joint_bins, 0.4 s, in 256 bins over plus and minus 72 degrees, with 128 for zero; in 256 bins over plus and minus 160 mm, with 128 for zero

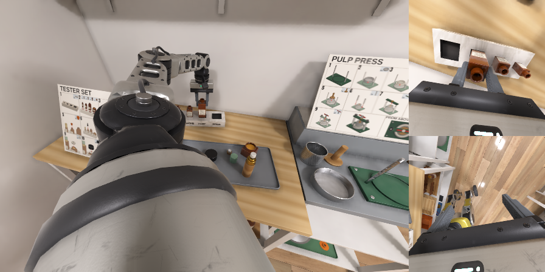R joints -3 122 31 125 -50 91 -135, 293 -278 362, 0 0 -100, 0 -100 0, 110. L joints 76 84 -89 47 98 -80 27, 313 706 120, 0 0 -100, -91 42 0, 40. Torso joints 476. Base. Head 68 43. Camera 71 77 514, 27 67 -69, 93 -38 0

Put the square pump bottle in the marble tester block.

127 129 128 128 128 128 128 255 122 125 126 123 133 134 125 68 128 128 128 128 128 128
